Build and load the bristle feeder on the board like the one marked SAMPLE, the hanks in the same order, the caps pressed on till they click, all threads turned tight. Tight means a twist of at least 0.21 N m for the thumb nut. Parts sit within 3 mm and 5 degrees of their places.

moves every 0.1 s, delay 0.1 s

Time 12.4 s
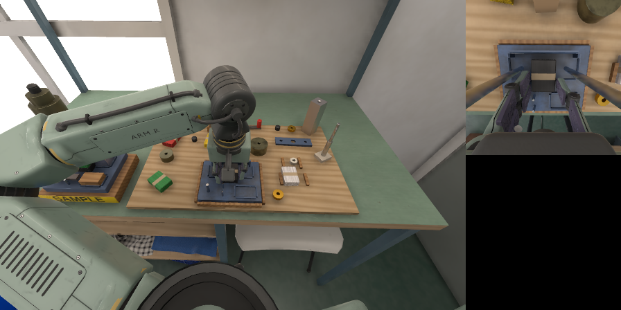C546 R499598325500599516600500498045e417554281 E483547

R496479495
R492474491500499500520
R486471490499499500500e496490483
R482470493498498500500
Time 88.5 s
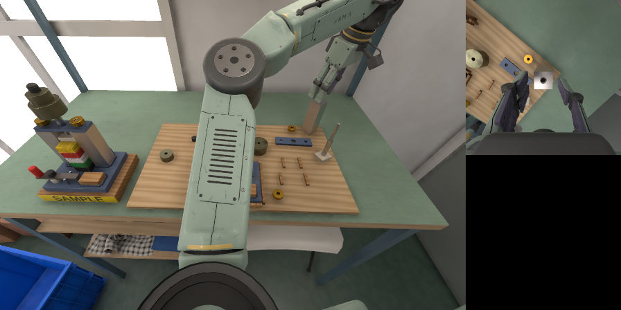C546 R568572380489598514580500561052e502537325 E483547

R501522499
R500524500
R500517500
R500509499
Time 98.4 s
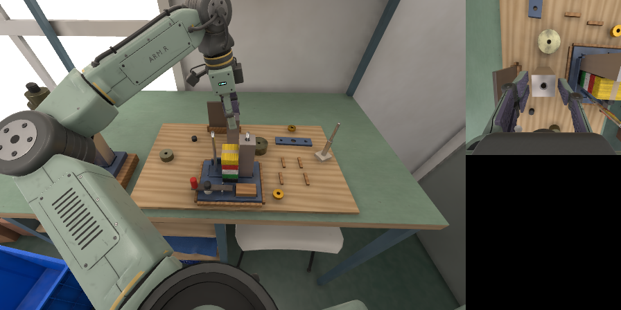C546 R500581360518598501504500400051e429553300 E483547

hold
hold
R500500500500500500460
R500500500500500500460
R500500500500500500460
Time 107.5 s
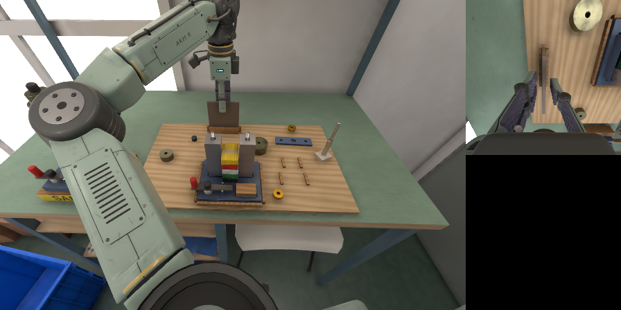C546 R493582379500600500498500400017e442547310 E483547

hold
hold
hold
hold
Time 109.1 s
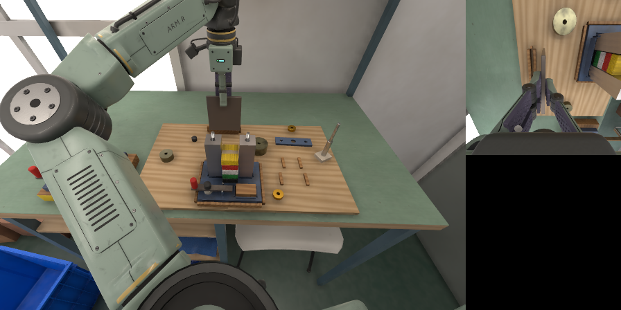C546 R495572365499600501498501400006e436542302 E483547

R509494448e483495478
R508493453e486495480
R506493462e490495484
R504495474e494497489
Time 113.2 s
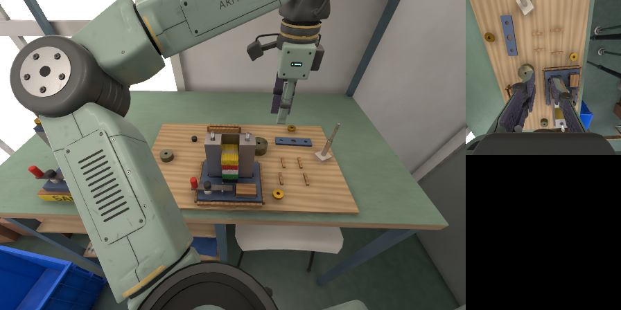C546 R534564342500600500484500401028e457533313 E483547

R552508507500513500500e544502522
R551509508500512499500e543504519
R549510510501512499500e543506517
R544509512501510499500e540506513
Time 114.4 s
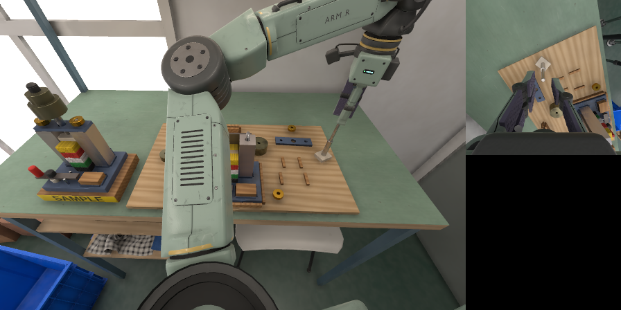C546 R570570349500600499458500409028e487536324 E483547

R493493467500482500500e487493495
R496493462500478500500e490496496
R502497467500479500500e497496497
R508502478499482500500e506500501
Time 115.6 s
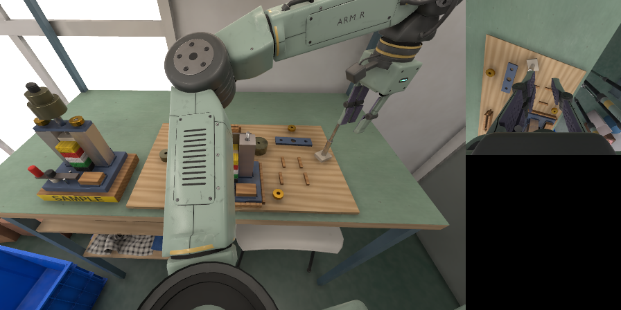C546 R573570345500600500539500408028e489535323 E483547

R492500510
hold
R500499500501500500500
hold
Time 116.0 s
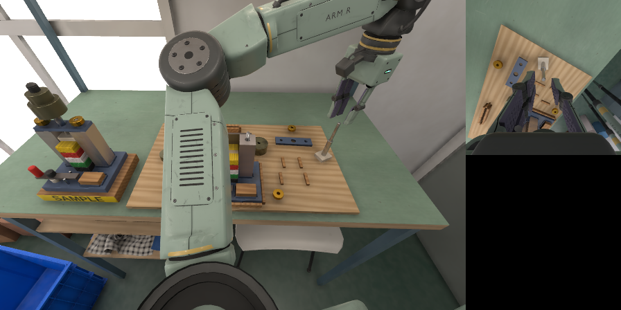C546 R570570349500600500546500411028e487534323 E483547

R500502500
R500511500
R501522500
R501532500500499500500
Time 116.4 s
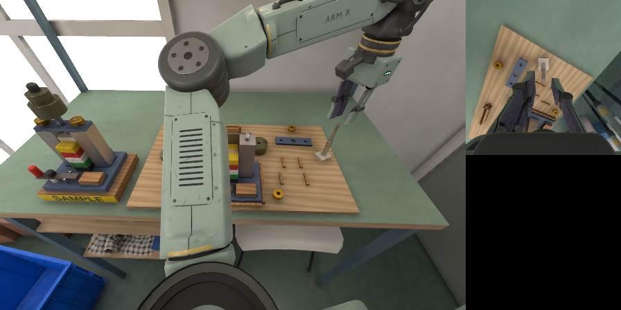C546 R570573349500600500546500411028e486537324 E483547

R500538500e493514506
R500537500e493513505
R500533500e495513505
R500525500e496511504
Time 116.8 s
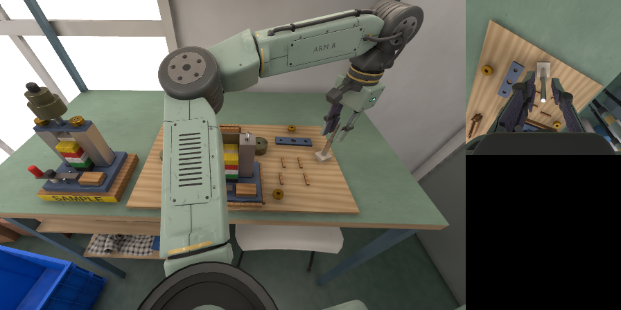C546 R570588349500600500547500412028e484543327 E483547

R500516500
R500507500
hold
hold
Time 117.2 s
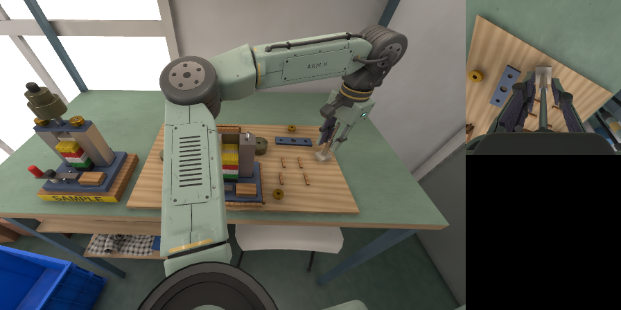C546 R570594349500600500547500412028e483545327 E483547

R500500500500500500472
hold
hold
hold
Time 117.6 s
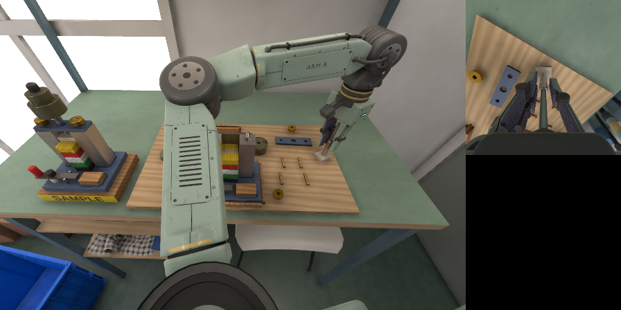C546 R570594349500600500547500412013e483545327 E483547

hold
hold
hold
hold
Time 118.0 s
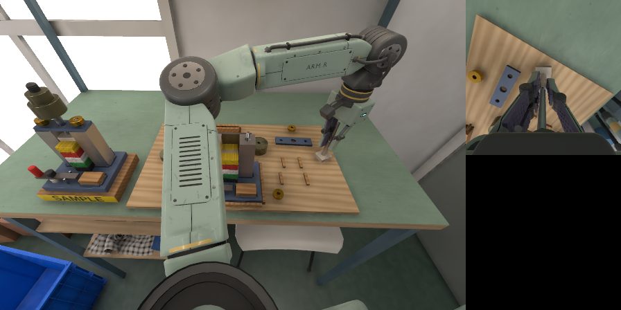C546 R570595349500600500547500412012e483545327 E483547

hold
hold
R500496500
R500490499
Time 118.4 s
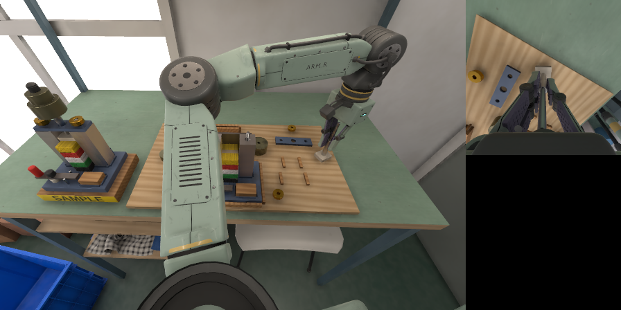C546 R570594349500600500547500412012e483545327 E483547

R496481496
R490473492
R480468485e482483489
R472467478e473481485
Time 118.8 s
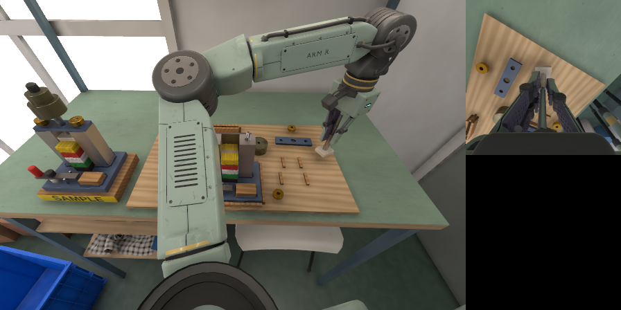C546 R566583345500600501547501412012e479540324 E483547

R466471475e468485484
R462475473e464489483
R459480473499503501500e463494483
R458482474499506501500e462498482
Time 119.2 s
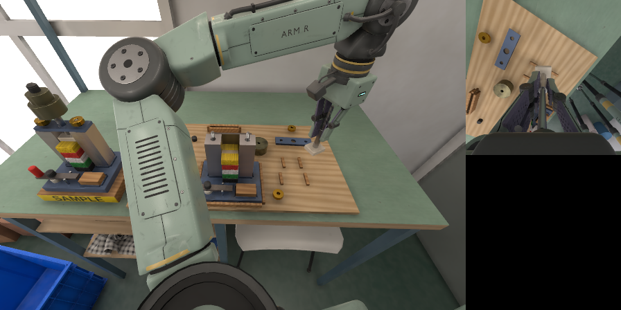C546 R550573334500600501545501411012e464535317 E483547

R456484474499509501500e462504482
R455486476499512501500e463509483
R454486478499515501500e464513484
R453486481499515500500e465513482
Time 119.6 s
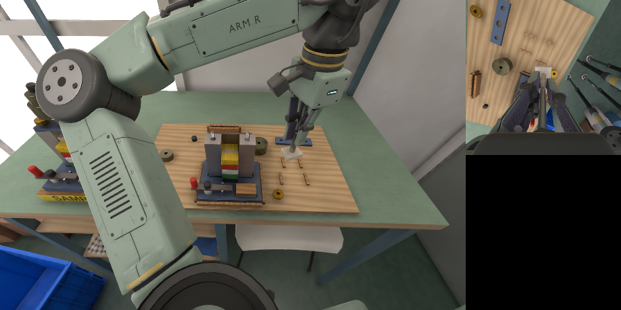C546 R531566323500600501529501404012e447538309 E483547

R451485485499516500500e464505472
R451483489499516501500e465498464
R456484498499513501500e473497468
R461486507499511501500e480500476
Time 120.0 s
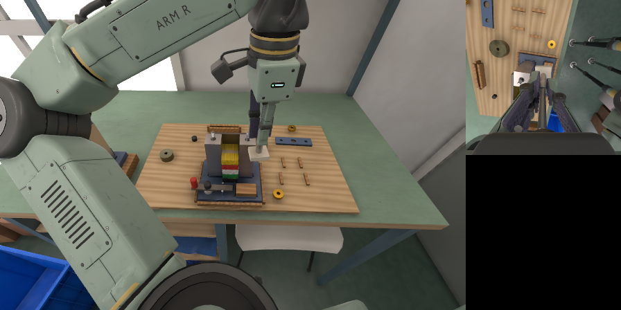C546 R511559319501600501508501400012e433539296 E483547

R469492518499509501500e487500484
R478498526500507500500e494498490
R487502527500504500500e498493492
R494504522e501490493
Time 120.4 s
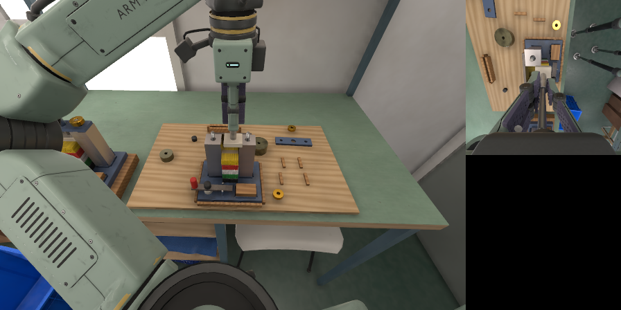C546 R500557328501600499498499400012e429538291 E483547

R498503512e502492495
hold
hold
hold
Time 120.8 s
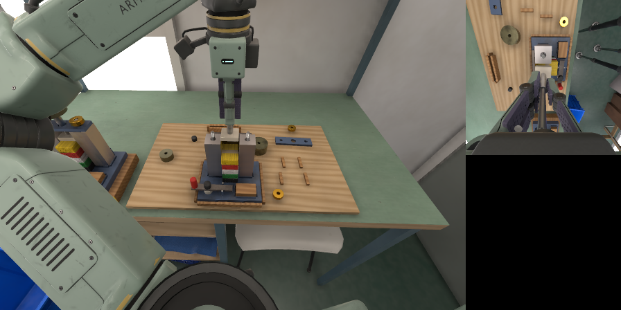C546 R500558331500600500498500400012e430536289 E483547

R500503501501499500500
R500506501502499499500
R500508500
R501509499
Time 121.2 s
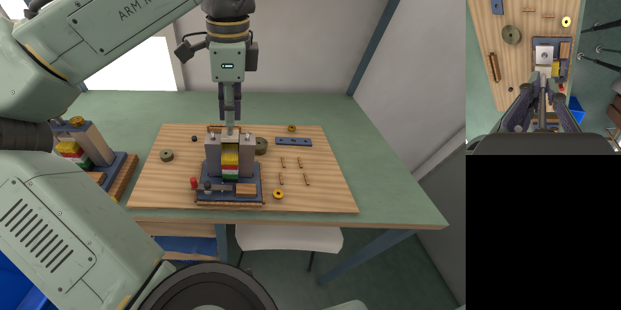C546 R500560332501600502498502400012e428538289 E483547

R500514500
R500521501
R500524501
R500522501
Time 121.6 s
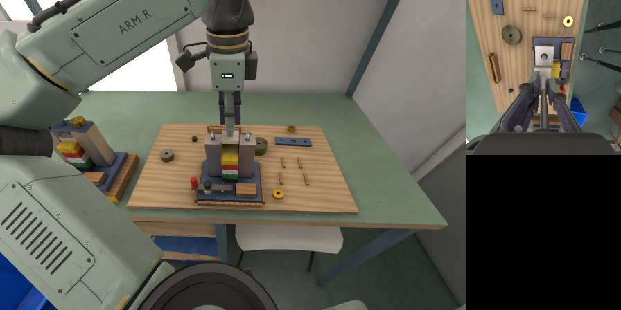C546 R500564332501600504499504400013e427540289 E483547

R500517501
hold
R500513501
hold
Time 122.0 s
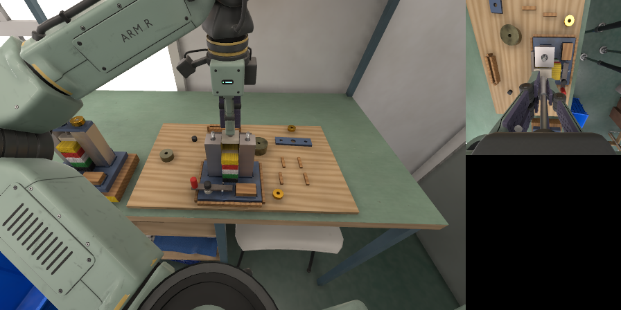C546 R500565332501600504499504400012e427541289 E483547

R500511501
R500507501
R500502501e502497500
R500498501
R500495500
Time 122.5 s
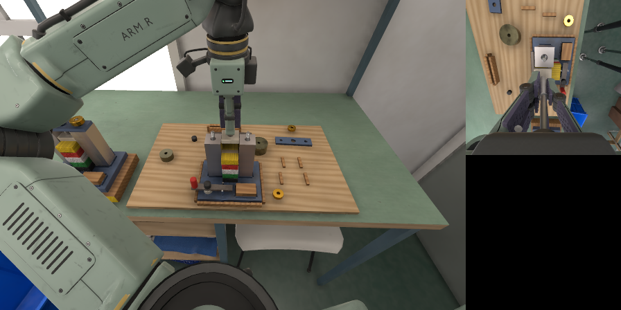C546 R500564332501600502499502400012e427540289 E483547

hold
hold
hold
hold
R500500499498500500500
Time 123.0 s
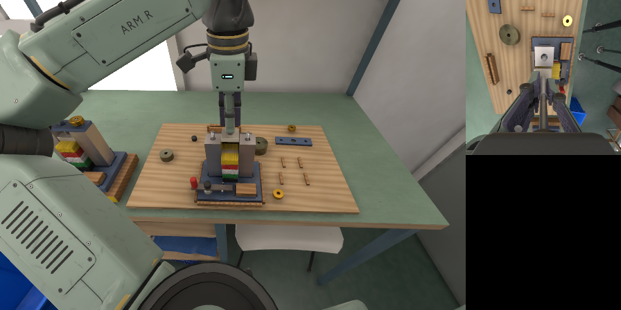C546 R500563331501600502498502400012e428539289 E483547

R500502498497501500500
R500504499
R500505500
R500506500
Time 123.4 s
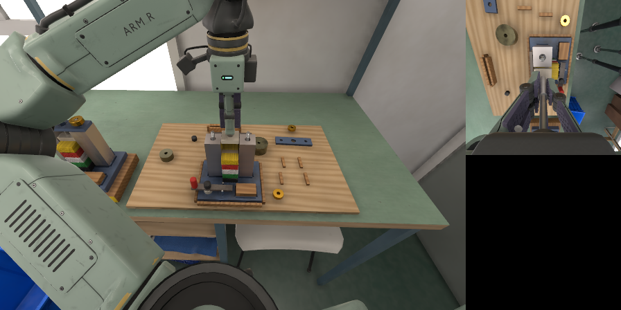C546 R500565331501600499498499400012e428540290 E483547

R501506500
R500506500
R500505500
R500505500
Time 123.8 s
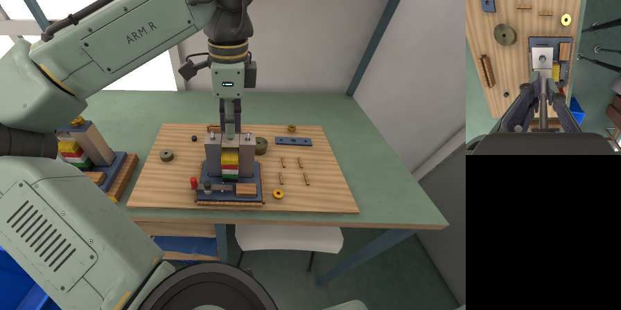C546 R500567331501600499498499400012e427542290 E483547

R500505500
R500506500
R500506500
R500505501
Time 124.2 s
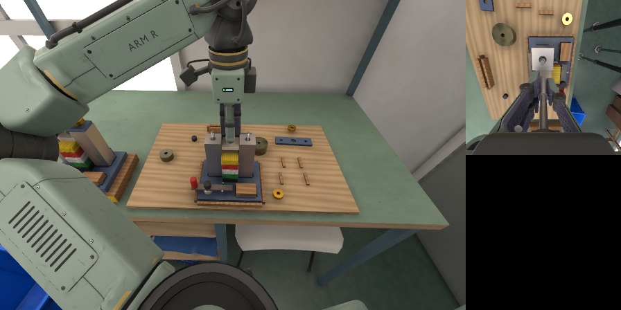C546 R500570331501600499498499400012e426543290 E483547

R500504501
R500502500
hold
hold
hold
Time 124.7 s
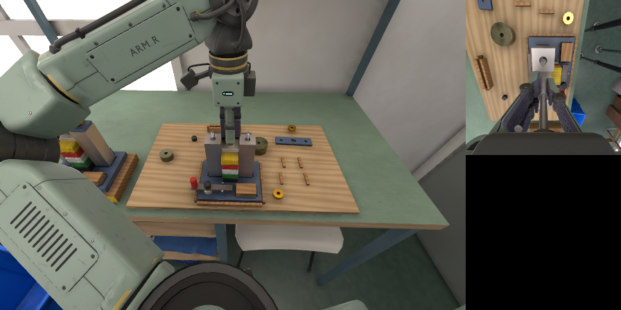C546 R500571331501600499498499400012e426544290 E483547

hold
hold
hold
R500500500500500500510
R500500500500500500508
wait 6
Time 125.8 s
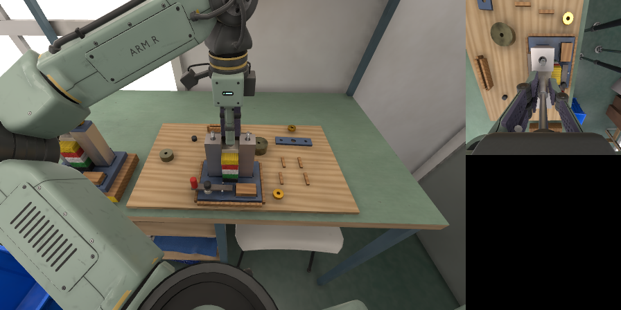C546 R500571331501600499498499400020e426544290 E483547

hold
hold
R500492500e501494498
R500482500e504489498
R500474500e506486499
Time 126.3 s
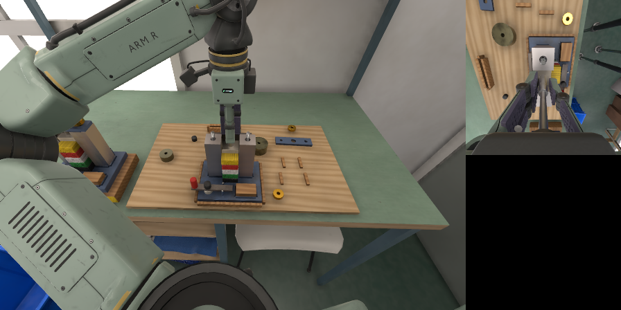C546 R500568331501600499498499400020e427541290 E483547

R501471500e508485500
R505474501e510485502
R510480501500500500526e512487504
R520488503e516488510
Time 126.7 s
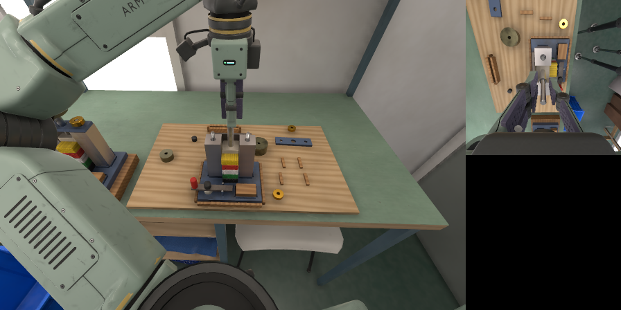C546 R502556332501600499498499400020e431535291 E483547

R530497505500501500500e520488515
R539507508e524490520
R543516511500501500500e526494523
R541522516e526498524
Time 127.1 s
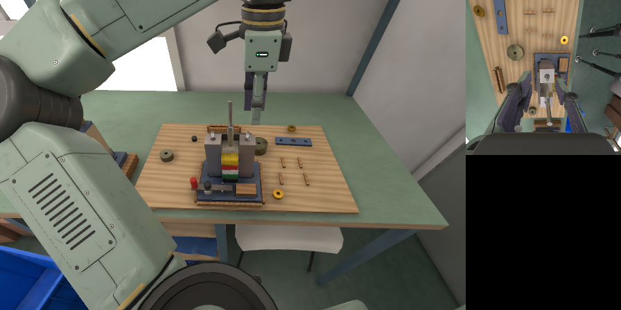C546 R518559335501600499496499400046e442531299 E483547

R535526520501501500500
R530531525
R526533530501501500500
R524532531e521512522
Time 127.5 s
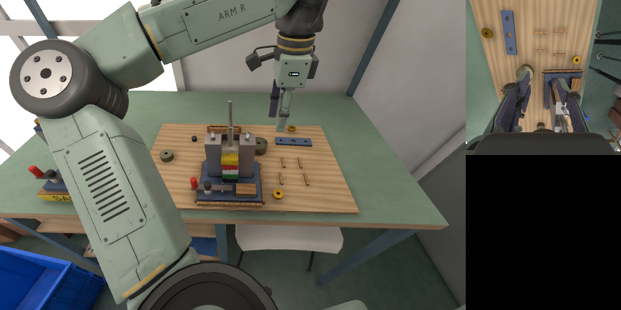C546 R531571345500600499495499400046e452534310 E483547

R525532530e521512520
R526533529501501500500e524514521
R527533528e524516520
R526532525e523516518
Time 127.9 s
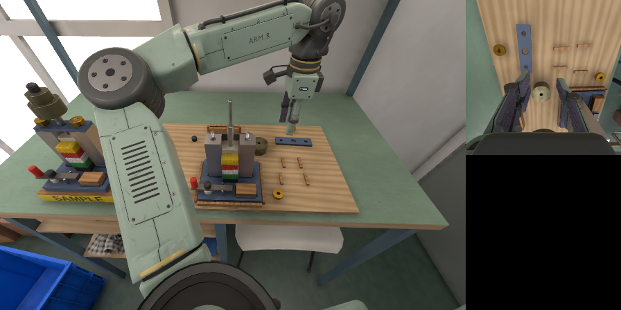C546 R543585358500600499494499400046e463540319 E483547

R523530522501501500500e521515515
R518525517
R512517512
R506510506501500499500
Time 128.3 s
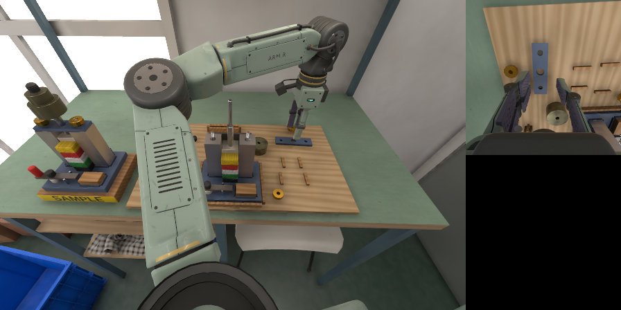C546 R551595365499600499493499400046e471545325 E483547

R502503502
hold
hold
R499511500
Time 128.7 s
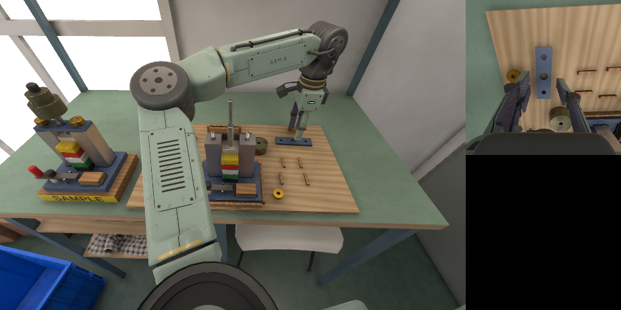C546 R551596366500600500493500400046e471546325 E483547

R499521500
R500523500e497508502
R500516500
R500508500
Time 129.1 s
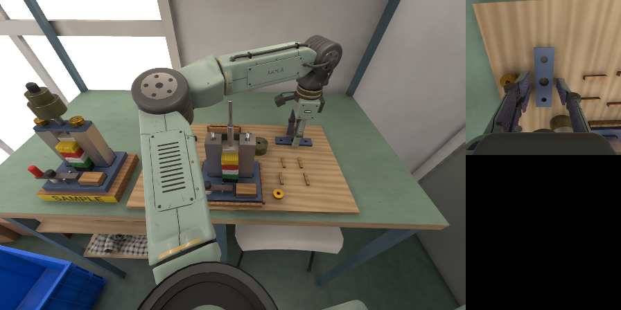C546 R551604366500600500493500400046e470549326 E483547

hold
hold
R500500499500500500460
R500500499500500500460
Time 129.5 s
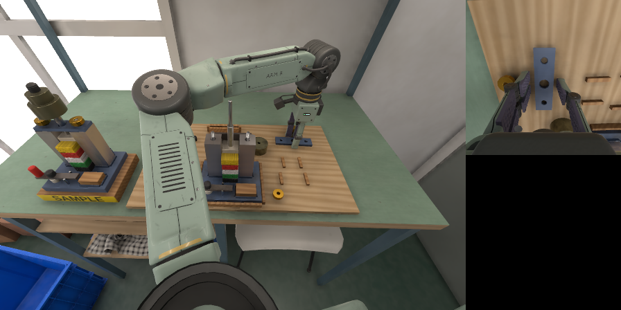C546 R551605366500600500493500400046e470550326 E483547

R500500500500500500460
R500500500500500500460
hold
hold
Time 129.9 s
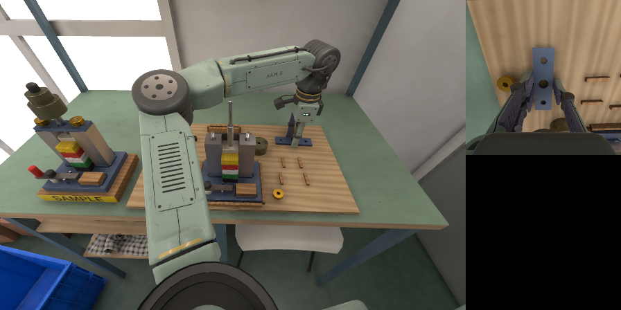C546 R551605366500600500493500400032e470550326 E483547

hold
hold
hold
hold
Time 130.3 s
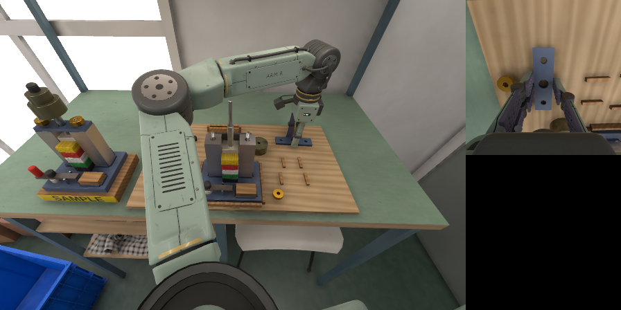C546 R551605366500600500493500400032e470550326 E483547

R500496500
R500490499
R498481496
R495472492
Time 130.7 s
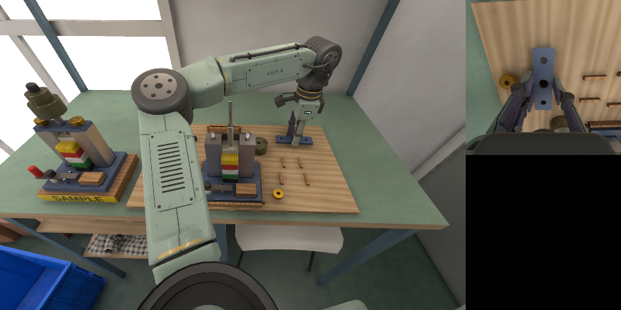C546 R551601365500600500493500400032e470548325 E483547

R491464484e491480489
R487461477e486476485
R484458473e484477483
R483460472e484488487
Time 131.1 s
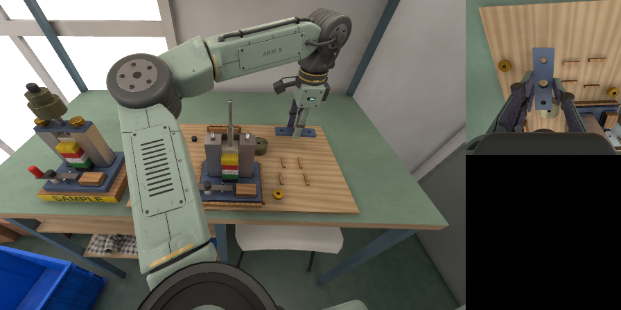C546 R546585356500600501493501400032e464539320 E483547

R482460473499499500500e484496490
R480460474
R478460477499499501500
R476459478500499501500
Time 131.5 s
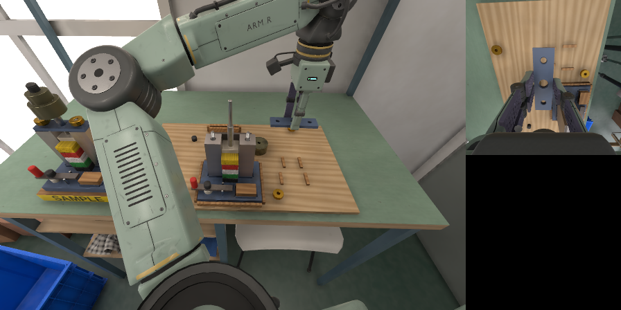C546 R537568345500600500494500400032e457535314 E483547

R475459478500499500500e485483480
R475461479499499500500e486484480
R472462480e486487481
R468464481499499500500e483489478
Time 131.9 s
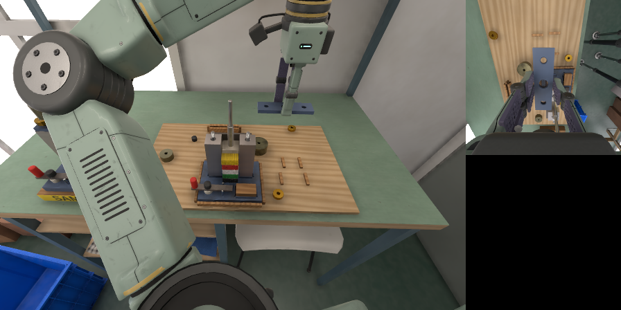C546 R526551336500600501495501400032e450529305 E483547

R464471485e480487471
R462479489500499501500e478485465
R460489494e476491466
R462499498499499500500e477500473
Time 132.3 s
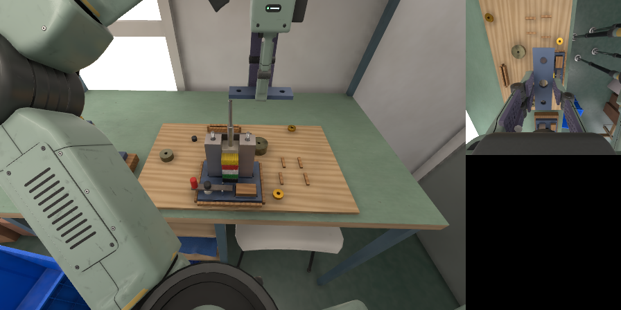C546 R510542331500600501497501400032e441524292 E483547

R469506502e481505482
R479507503e487506490
R490504502
R496501501
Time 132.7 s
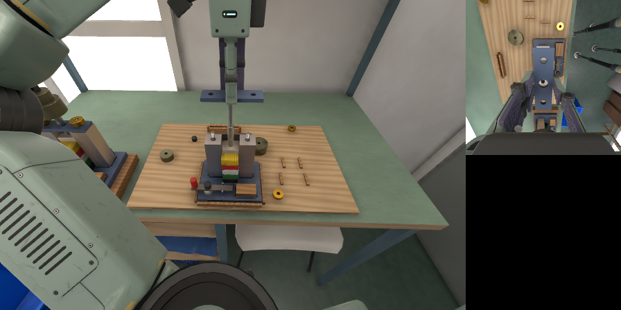C546 R500544331500600500497500400032e435527286 E483547

hold
hold
R501505500
R501511500501500500500
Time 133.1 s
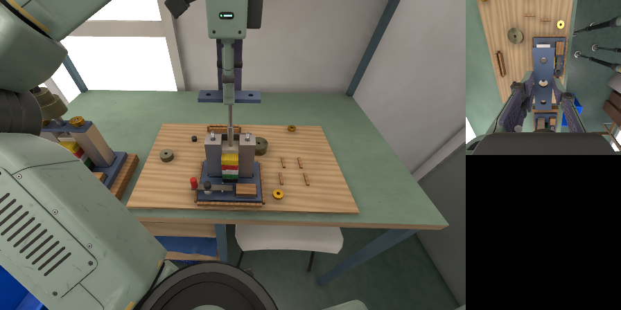C546 R500545331500600500497500400032e434527286 E483547

R500520500
R499527500
R500529500e491512499
R500526500e493509498
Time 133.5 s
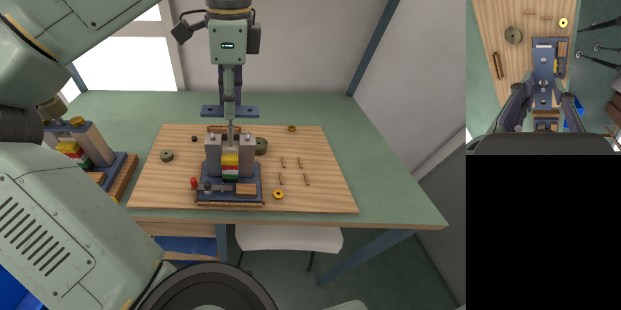C546 R500556331500600500497501400032e431532286 E483547

R500519500
R500514500
R500512500
R500512500
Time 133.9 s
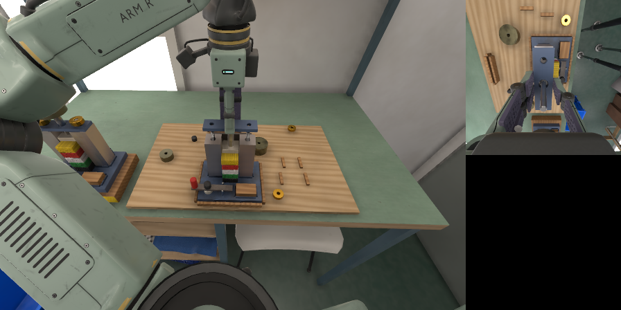C546 R500563332500600501497501400032e428535287 E483547

R500513500
R500513500
R500512500
R500511500e498502498
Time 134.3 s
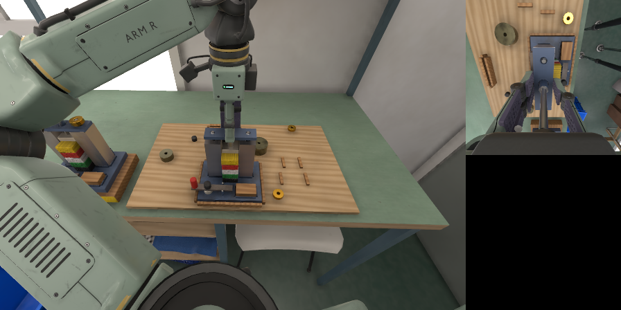C546 R500569332500600500497500400032e427538287 E483547

hold
R499501500
hold
R500500500
R500501500500500500510
